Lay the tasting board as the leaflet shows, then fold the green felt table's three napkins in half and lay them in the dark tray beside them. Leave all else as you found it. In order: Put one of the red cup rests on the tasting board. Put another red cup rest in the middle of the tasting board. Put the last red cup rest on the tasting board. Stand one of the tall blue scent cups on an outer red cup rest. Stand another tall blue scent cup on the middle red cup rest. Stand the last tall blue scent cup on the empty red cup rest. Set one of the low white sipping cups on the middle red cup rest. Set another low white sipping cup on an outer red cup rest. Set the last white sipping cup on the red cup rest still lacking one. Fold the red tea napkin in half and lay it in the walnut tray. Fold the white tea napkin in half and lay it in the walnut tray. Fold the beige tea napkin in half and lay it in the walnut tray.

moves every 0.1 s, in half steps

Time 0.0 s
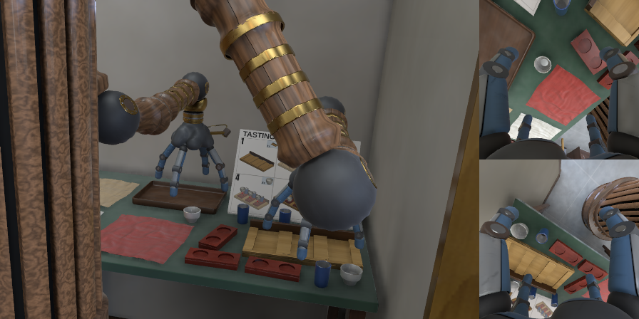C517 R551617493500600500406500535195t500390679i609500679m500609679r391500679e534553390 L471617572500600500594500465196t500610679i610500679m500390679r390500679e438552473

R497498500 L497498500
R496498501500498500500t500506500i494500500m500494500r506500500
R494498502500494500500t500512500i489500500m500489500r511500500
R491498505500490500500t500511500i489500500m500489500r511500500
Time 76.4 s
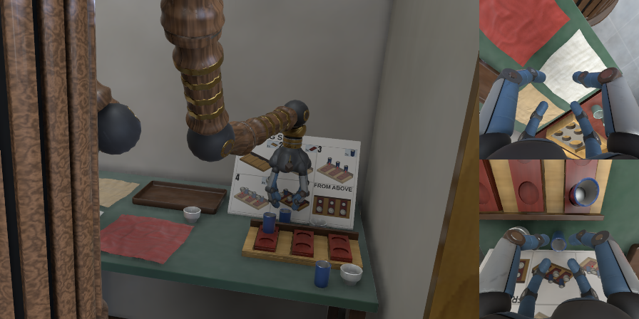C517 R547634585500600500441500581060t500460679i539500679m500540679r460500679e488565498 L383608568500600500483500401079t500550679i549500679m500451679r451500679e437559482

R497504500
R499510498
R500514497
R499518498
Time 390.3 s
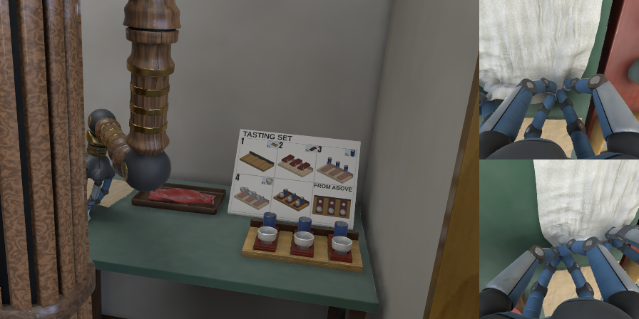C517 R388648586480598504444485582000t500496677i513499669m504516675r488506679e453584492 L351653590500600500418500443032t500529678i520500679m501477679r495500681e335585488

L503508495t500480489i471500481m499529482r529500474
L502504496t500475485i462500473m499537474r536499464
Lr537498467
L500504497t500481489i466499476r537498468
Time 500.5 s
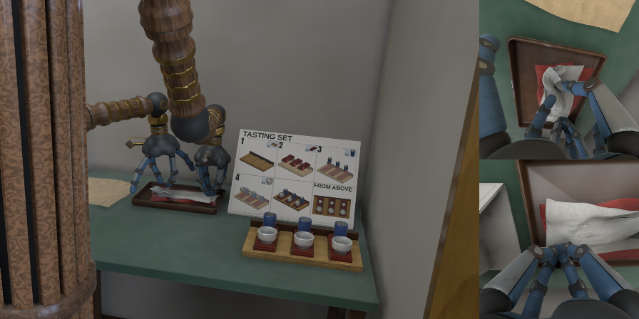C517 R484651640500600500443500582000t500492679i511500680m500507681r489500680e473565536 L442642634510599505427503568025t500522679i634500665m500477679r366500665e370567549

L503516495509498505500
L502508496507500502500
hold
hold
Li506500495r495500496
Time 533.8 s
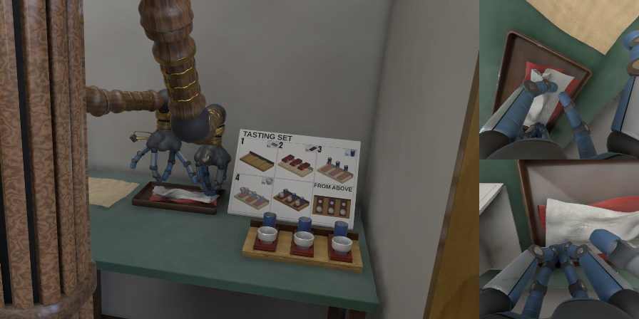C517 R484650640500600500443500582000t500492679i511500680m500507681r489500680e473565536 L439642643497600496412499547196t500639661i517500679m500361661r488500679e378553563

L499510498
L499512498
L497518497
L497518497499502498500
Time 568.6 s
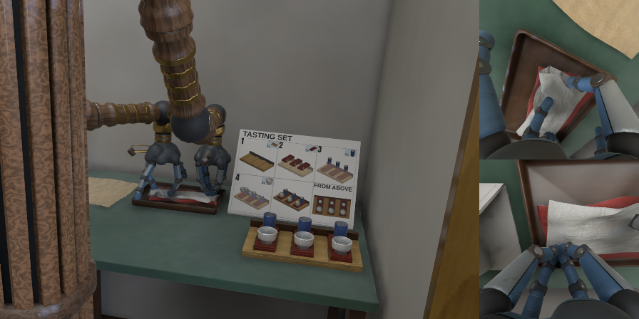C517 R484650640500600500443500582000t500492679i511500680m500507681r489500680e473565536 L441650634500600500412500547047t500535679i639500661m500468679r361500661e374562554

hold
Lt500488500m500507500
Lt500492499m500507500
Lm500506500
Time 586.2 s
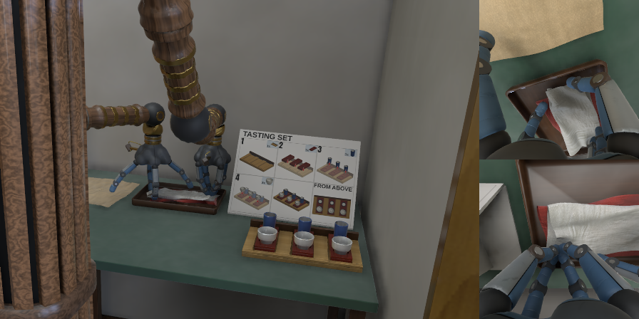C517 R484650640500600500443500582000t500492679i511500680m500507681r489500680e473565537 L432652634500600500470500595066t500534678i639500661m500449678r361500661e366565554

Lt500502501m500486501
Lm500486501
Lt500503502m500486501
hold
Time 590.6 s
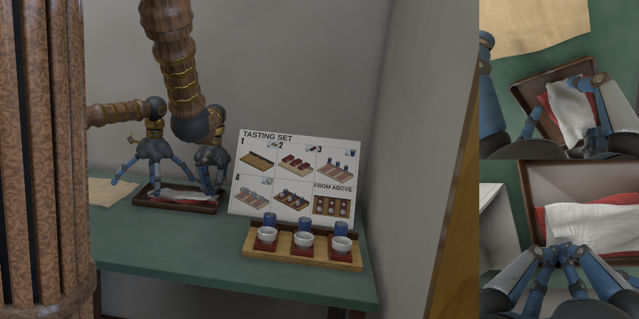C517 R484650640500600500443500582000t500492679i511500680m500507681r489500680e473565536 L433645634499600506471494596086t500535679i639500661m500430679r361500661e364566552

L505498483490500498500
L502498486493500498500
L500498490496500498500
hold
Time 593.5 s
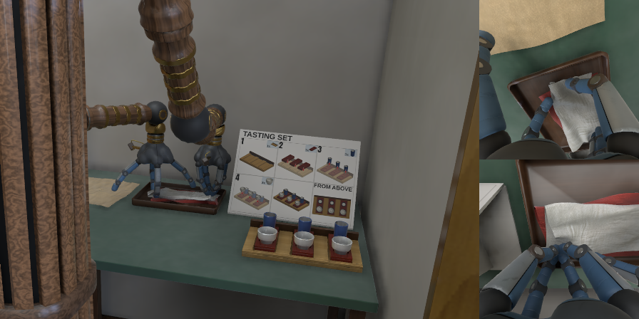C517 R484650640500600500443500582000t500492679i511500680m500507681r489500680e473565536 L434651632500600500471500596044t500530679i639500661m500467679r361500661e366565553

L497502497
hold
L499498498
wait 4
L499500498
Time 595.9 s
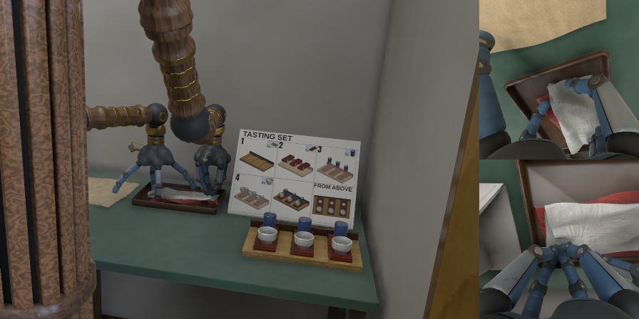C517 R484650640500600500443500582000t500492679i511500680m500507681r489500680e473565537 L435652632500600501470499596052t500528678i639500661m500457677r361500661e367565554

hold
hold
hold
Lm500488502
Lm500486502
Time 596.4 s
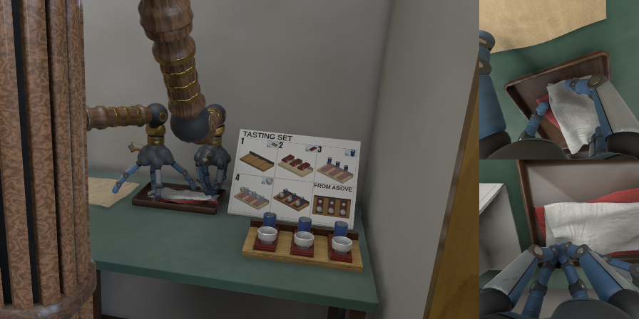C517 R484650640500600500443500582000t500492679i511500680m500507681r489500680e473565537 L435652632500600500471500596057t500528678i639500661m500452678r361500661e367565554

hold
Lt500502501m500486502
Lm500486501
Lm500486501
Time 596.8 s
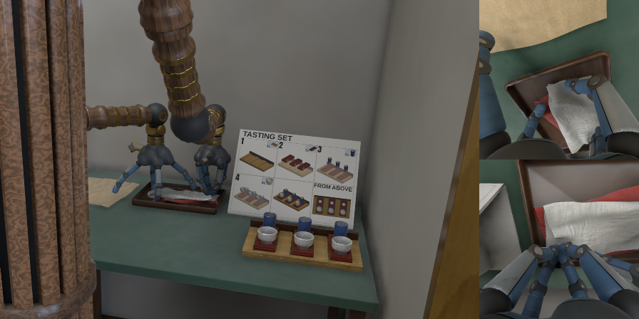C517 R484650640500600500443500582000t500492679i511500680m500507681r489500680e473565537 L435652632500600500471500596065t500528678i639500661m501443678r361500661e367565554

Lm499488501
hold
hold
hold
R499492498 L498500494
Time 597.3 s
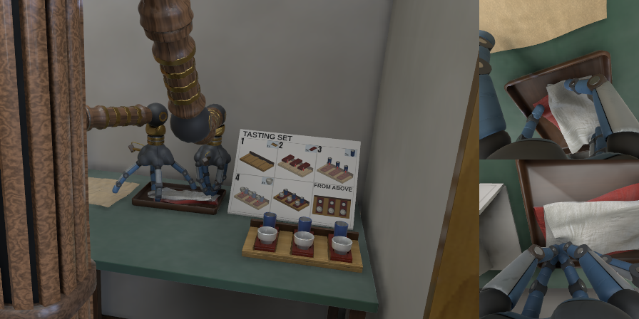C517 R484650640500600500443500582000t500492679i511500680m500507681r489500680e473565537 L435652632500600500471500596070t500528678i639500661m500438678r361500661e367565554

R499488498 L498494494
R497482497 L497484497
R497476497 L496474498
R497470497 L492466499500498500500m500499500
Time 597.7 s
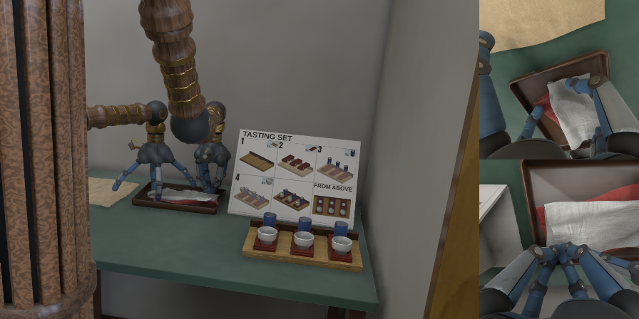C517 R484647640500600500443500582000t500492679i511500680m500507681r489500680e473565536 L434649631500600500471500596077t500530679i639500661m500434679r361500661e366565553

R497466497 L486462498500496500500
R496466495 L478464502500488500500
R495466494t500524484i464499474m501465472r535501474 L474468506500480500500
R494468492t500518488i473499481m501474480r527501481 L471472505500478500500
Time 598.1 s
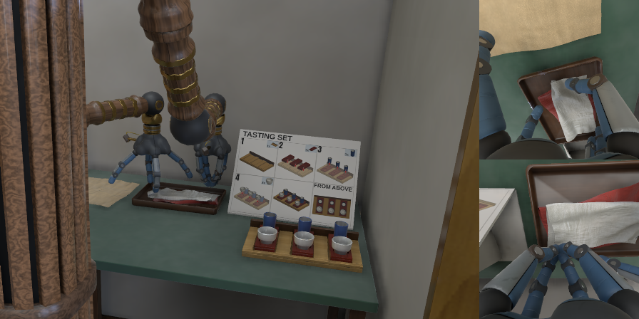C517 R484640639500600500443500582000t500492679i511500680m500508681r489500680e473566534 L431642632500600500462500593077t500530679i639500661m500433679r361500661e363567552

R494466492t500511492i482499488m501483487r518501488 L471472505500480500500
R492466491t500505497i491498495m501492494r509500495 L469472507500480500500
R494466492500498500500t500503498i494498496m502494496r506499496 L471470505500480500500
R494468492r506500496 L471472505498482501500
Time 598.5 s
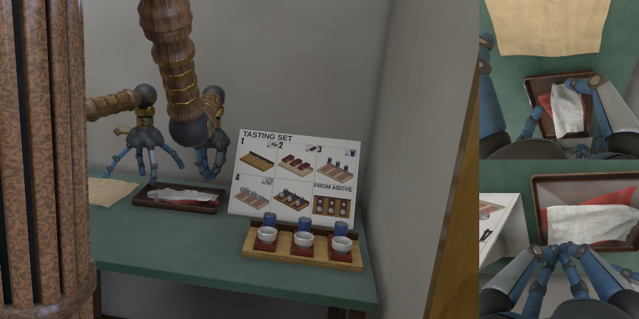C517 R482633638500600500443500582000t500491679i512500681m500510680r488500680e472567533 L424635634501600500448500586077t500530679i639500661m500433679r361500661e360568550

R494468492i493499496 L471472505498482501500
R494470492t500504497 L474474506500484500500
R494474492m501494496 L477480503500486500500
R495482494i493499496 L483484501500490503500
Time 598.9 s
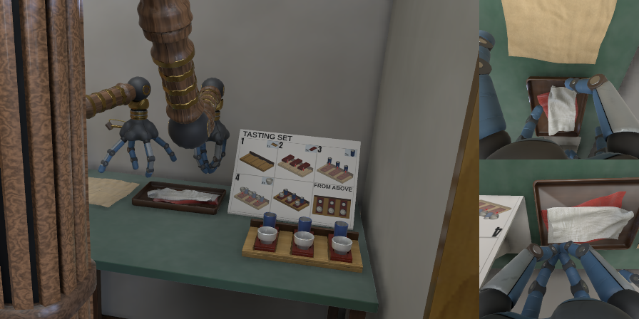C517 R481627636500600500442500582000t500491679i513500680m500510680r487500680e472568532 L419630635501600500438500579077t500530679i639500661m500433679r361500661e358569550

R496488495r506500497 L488488502501492502500
R499492498t500504498 L496494501500496500500
R499496498
L499498498
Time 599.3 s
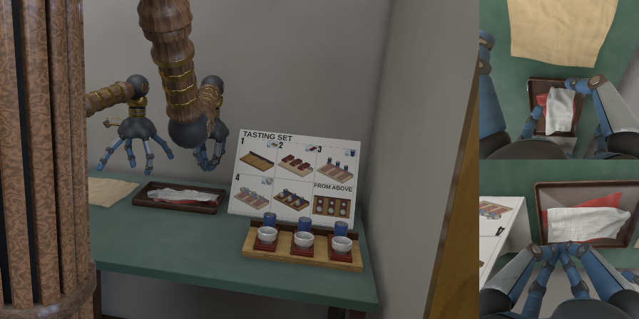C517 R481625636500600500442500582000t500491679i513500680m500510680r487500680e472568532 L418629636500600500435500576077t500530679i639500661m500433679r361500661e358569550

hold
Rt500503498i494499497m500495497r505501497 Lt500514500i471500517m500503500r529500517
R493498498t500493500i504499499m500505499r496501499 L493498498500496500500i462500518m500508500r538500518
R485498497t500479501i522499500m500523501r478501500 L487498500500492500500i463500514m500512500r537500514
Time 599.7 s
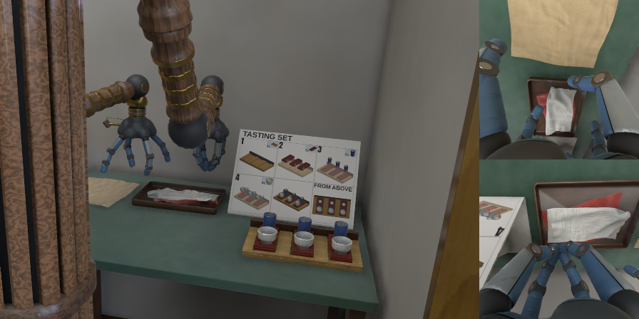C517 R481625636500600500442500582002t500489679i513500680m500511679r486500680e472568532 L417629635500600500435500576085t500540679i617500674m500436679r383500674e358569550

R475498497499502498500t500466500i531499500m500535500r474501499 L480498501500488500500i478500505m500512500r522500505
R465500498i529500500m500531500r471500500 L473496501500484500500i486500501m500512500r514500501
R456500497500500497500t500484499m500518499r482500500 L467496503500480500500i488500500m500512500r512500500
R451500496500500497500i507500499 L463498504500476500500i489500500m500505500r511500500
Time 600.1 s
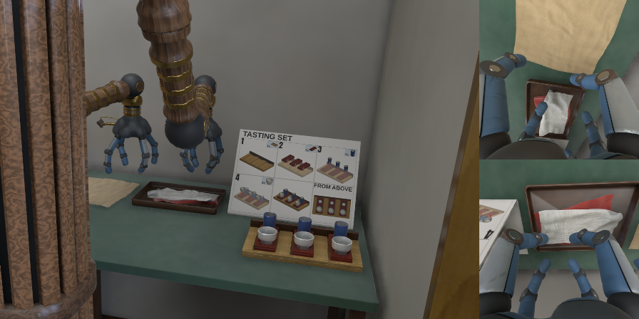C517 R474626636501600500443501582068t500456679i544499679m500543679r457501679e469568532 L412629636500600500426500567073t500543679i592500679m500451679r408500679e356570548

R449498497t500499500r498499500 L461498503500474500500i488500500m500505500r512500500
R449498497500500497500i500501500m500500501 L463498504500476500500i488500500m500503500r512500500
R449498497i499501500m500499500 L463498504500476500500i488500500r512500500
R449500497499502498500t500501500 L461498503500474500500i488500500r512500500
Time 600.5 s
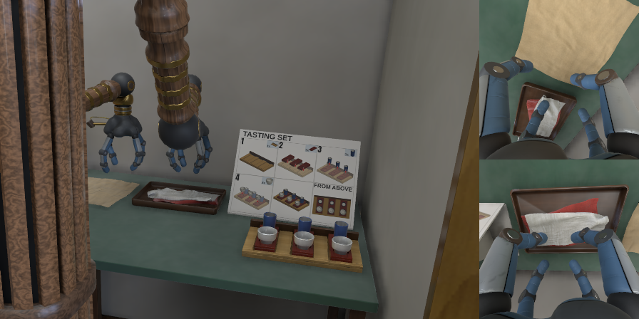C517 R463626635503600500443502582071t500455679i545500679m500545679r455500679e465569532 L404628638500600500415500552069t500544679i577500679m500455679r423500679e354572546

R452500498499502498500r501500500 L461496503500474500500i488500500r512500500
R449500497500500497500 L463496504500476500500i488500500r512500500
R449498497500500497500i499500500m500499500r501500500 L463496504501476502500i488500500r512500500
R451498496r501500500 L463496504501476502500i488500500r512500500
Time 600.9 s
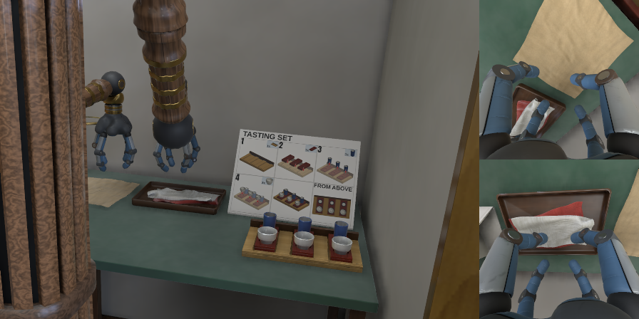C517 R452626635505600499444504583069t500456679i545500679m500544679r456500679e462569533 L396628639500600500406500535068t500544679i563500679m500456679r437500679e352573545

R452498498499500498500 L464498503500476500500i488500500r512500500
R451500496499502498500 L463498504500474500500i488500500r512500500
R451500496500502497500 L461498503500474500500i488500500r512500500
R451500496 L464496503500476500500t500494498i493500498m500509497r507500498
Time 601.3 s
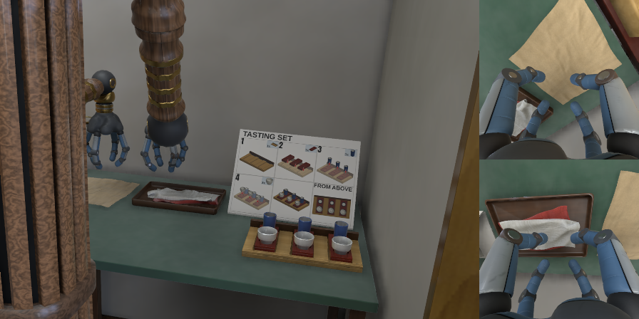C517 R441626635507600499445505583068t500456679i544500679m500544679r456500679e458568534 L387628640501600500401500516068t500544679i549500679m500456679r452500679e350574543

R452498498499500498500 L464496503498476501500t500501500i498500500m500501500r502500500
R452498498499500498500 L463496504498476501500t500499500i497500500m500502500r503500500
R452500498500500497500 L463498504500476500500t500503501i498500501m500496501r501500501
R451502496 L463496504500474500500
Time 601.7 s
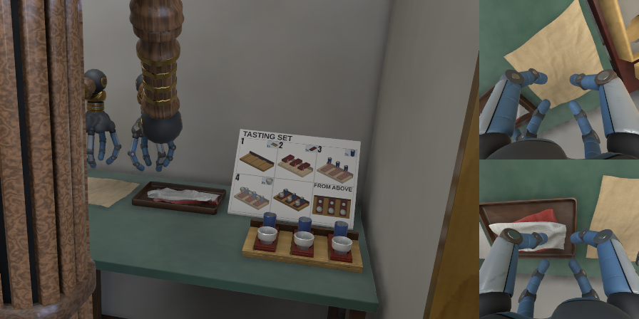C517 R431627635509600498445507583068t500456679i544500679m500544679r456500679e453566536 L379628641500600500400500498064t500542678i544500679m500459678r456500679e348574543

R451504496499502498500 L464496503501474502500
R453508496499502498500 L464496503501476502500
R456514497500500497500 L464498503500476500500
R458520495 L464498503500476500500
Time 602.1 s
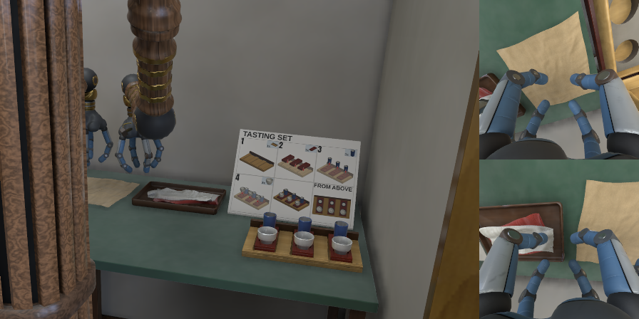C517 R420629634511599497446508584068t500456679i544500679m500544679r456500679e449565538 L371627643500600500402500479068t500543679i543500679m500457679r456500679e347574542

R458524495 L464498503500476500500
R463528496500502500500 L464496503500476500500
R466530496500502497500 L464496503500476500500
R468530495 L466496502498476501500
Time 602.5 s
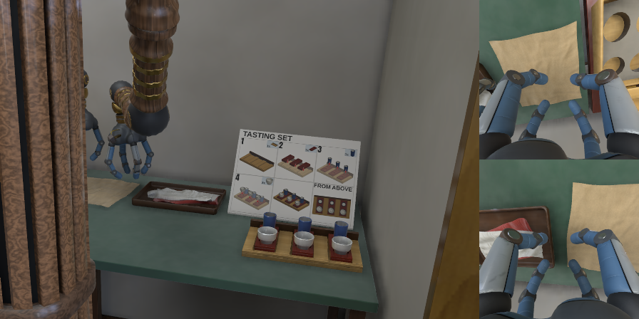C517 R412635634513599497447509584068t500456679i544500679m500544679r456500679e444563540 L363627644501600500408501461068t500543679i543500679m500457679r456500679e345575542

R471528495 L468496502498478501500
R476524496500500500500 L474496503501482502500
R482518497 L480498501501486502500
R488510497 L489498499500490500500
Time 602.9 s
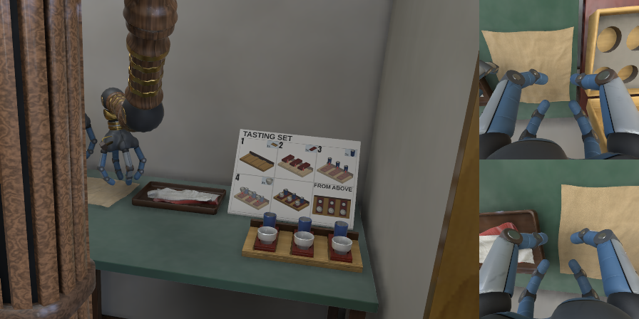C517 R406641633513599496447510584068t500456679i544500679m500544679r456500679e441561541 L357627645500600500415500448068t500543679i543500679m500457679r456500679e344575542

L496498498
R500498497
R502500496500500500500 L502498499501500502500
hold
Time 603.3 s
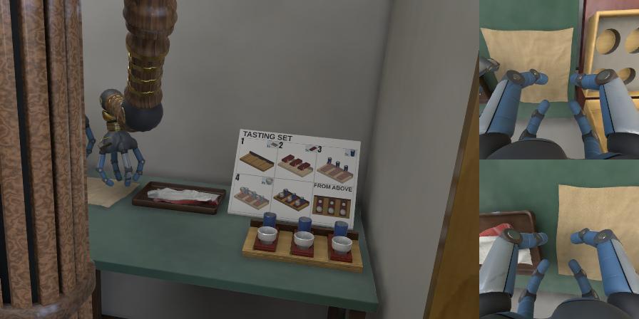C517 R405642633513599497447510584068t500456679i544500679m500544679r456500679e440561541 L356627645500600500416500446068t500543679i543500679m500457679r456500679e344575542

hold
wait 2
R503496497 L505496496
R506496498
hold
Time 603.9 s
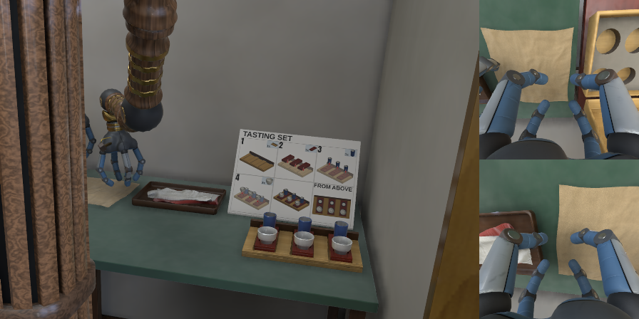C517 R405642633513599497447510584068t500456679i544500679m500544679r456500679e440561541 L356626645500600500416500446068t500543679i543500679m500457679r456500679e344575542

hold
hold
R500502497
R500506497
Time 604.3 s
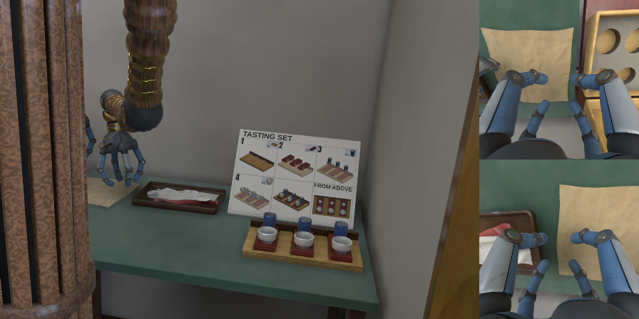C517 R405642633513599497447510584068t500456679i544500679m500544679r456500679e440561541 L356627645500600500416500446068t500543679i543500679m500457679r456500679e344575542

R502512496
R502516496
R500520497502500499500
R502520499
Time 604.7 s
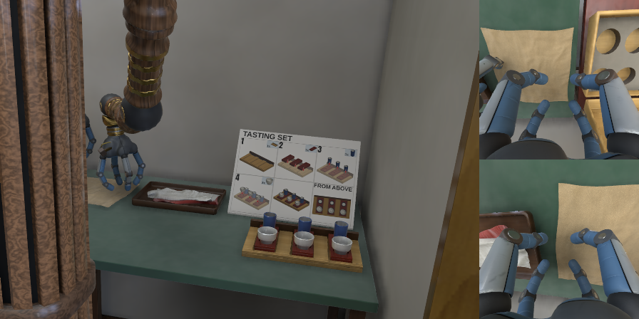C517 R405646633514599497447510584068t500456679i544500679m500544679r456500679e440560542 L356626645500600500416500446068t500543679i543500679m500457679r456500679e344575542

R500520497
R500516497
R502512496
R500508497
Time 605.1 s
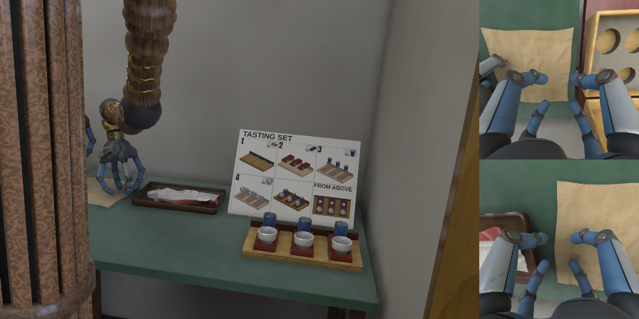C517 R405650633514599497447510584068t500456679i544500679m500544679r456500679e439560542 L356627645500600500416500446068t500543679i543500679m500457679r456500679e344575542

hold
hold
R503498497
hold
hold
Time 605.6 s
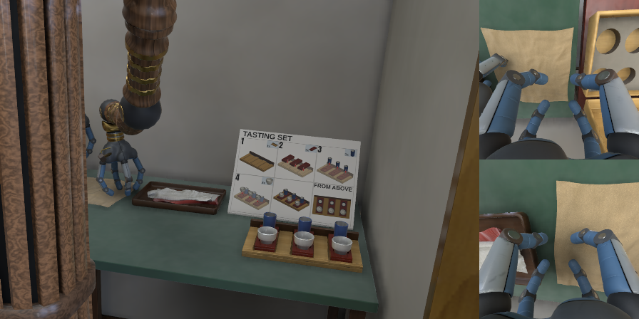C517 R405651633514599497447510584068t500456679i544500679m500544679r456500679e439560542 L356627645500600500416500446068t500543679i543500679m500457679r456500679e344575542

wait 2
R500500497
R500502497
R503502497
R503502497
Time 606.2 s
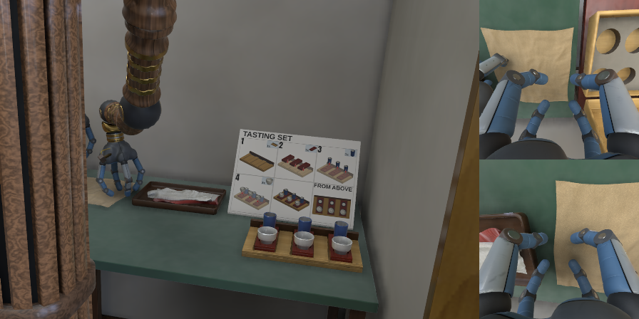C517 R405651633514599497447510584068t500456679i544500679m500544679r456500679e439560542 L356627645500600500416500446068t500543679i543500679m500457679r456500679e344575542

hold
R500502497501498502500
R500502497
R502502496
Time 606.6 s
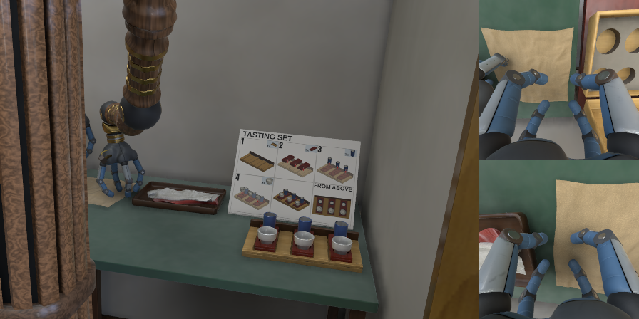C517 R405652633514599497446509584068t500456679i544500679m500544679r456500679e439560542 L356626645500600500416500446068t500543679i543500679m500457679r456500679e344575542

R503504497
hold
R502498496
hold
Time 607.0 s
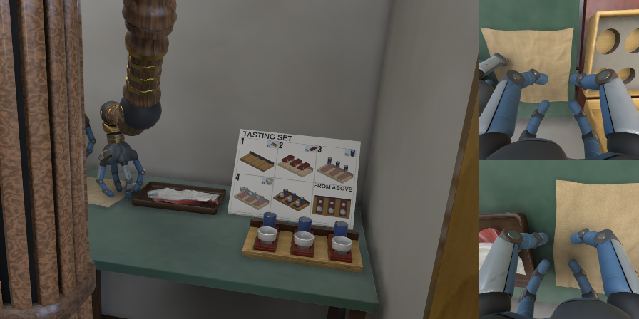C517 R405652633513599497446509584068t500456679i544500678m500543679r456500679e439560542 L356627645500600500416500446068t500543679i543500679m500457679r456500679e344575542

hold
Ri500500501
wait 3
R503502497
Ri501500500
R503504497
hold
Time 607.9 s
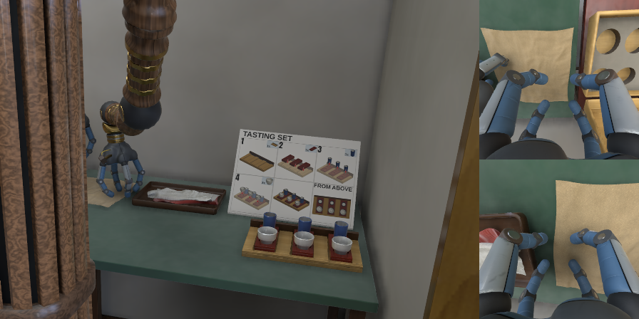C517 R405652633513599497446509584068t500456679i543500678m500543678r456500679e439560542 L356626645500600500416500446068t500543679i543500679m500457679r456500679e344575542

Ri502501501
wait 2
Rt500505500i496500500m500495500r506500500
Rt500511500i490500500m500490500r511500500
Rt500511500i489500500m500489500r512500500
